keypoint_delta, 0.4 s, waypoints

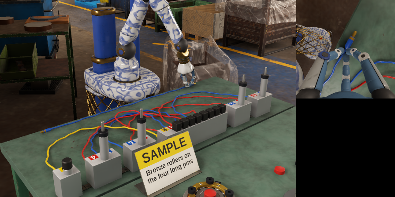R 223 747 1885, 21 97 16, 61 0 -79, 4, tips 0 -13 148, 7 5 149, -7 6 147. Base. Camera 764, 0 40 91, 100 1 0

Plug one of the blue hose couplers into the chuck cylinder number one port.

R503479497474500533527499464t500538471i458475453m538476458 B500500500
